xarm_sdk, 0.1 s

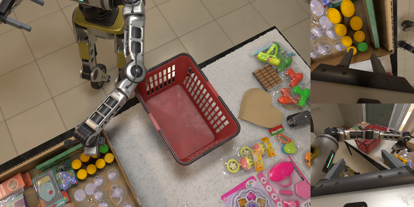R 279 -55 506, -4 89 -45, 99 10 11, 110. L 601 221 148, 0 0 -100, -97 -25 0, 52. Camera 731 509 1241, -33 -9 -94, -28 96 0
right.set_servo_cartesian([279.4, -54.6, 506.0, 166.4, -62.7, 108.1])
right.set_gripper_position(850)
left.set_servo_cartesian([601.1, 220.5, 147.7, 179.9, 0.3, -75.6])
left.set_gripper_position(402)

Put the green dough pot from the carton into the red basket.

right.set_servo_cartesian([279.6, -54.6, 506.0, 166.4, -62.7, 108.1])
left.set_servo_cartesian([599.5, 218.1, 120.0, 179.6, 0.3, -75.6])
